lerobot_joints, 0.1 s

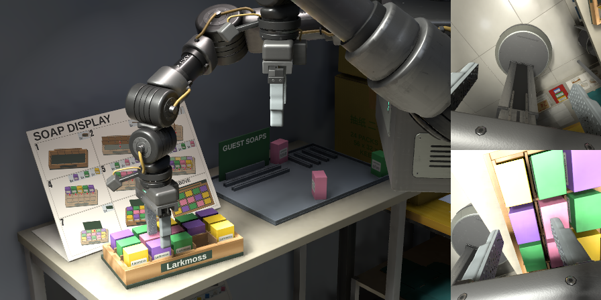R joints 86 8 -115 73 -64 3 -59, 568 -112 90, 0 0 -100, 58 -82 0, 58. L joints 128 9 -86 132 -69 34 -140, 313 51 428, 0 0 -100, 0 -100 0, 110. Torso joints 881. Base. Camera 259 1253 821, 11 -92 -36, -99 -11 -2
{"right_j1.pos": 85.8, "right_j2.pos": 8.1, "right_j3.pos": -115.1, "right_j4.pos": 72.8, "right_j5.pos": -64.4, "right_j6.pos": 3.2, "right_j7.pos": -59.0, "right_grip.pos": 53, "left_j1.pos": 128.0, "left_j2.pos": 9.2, "left_j3.pos": -86.0, "left_j4.pos": 132.0, "left_j5.pos": -69.3, "left_j6.pos": 33.7, "left_j7.pos": -139.5, "left_grip.pos": 100, "t1.pos": 881.3, "forward.pos": 0.0, "left.pos": 0.0, "turn_left.pos": 0.0}

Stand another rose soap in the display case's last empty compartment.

{"right_j1.pos": 87.0, "right_j2.pos": 13.5, "right_j3.pos": -113.9, "right_j4.pos": 82.0, "right_j5.pos": -65.4, "right_j6.pos": 0.4, "right_j7.pos": -55.1, "right_grip.pos": 53, "left_j1.pos": 128.1, "left_j2.pos": 9.0, "left_j3.pos": -86.0, "left_j4.pos": 131.9, "left_j5.pos": -69.3, "left_j6.pos": 33.7, "left_j7.pos": -139.4, "left_grip.pos": 100, "t1.pos": 881.3, "forward.pos": 0.0, "left.pos": -0.1, "turn_left.pos": 0.0}
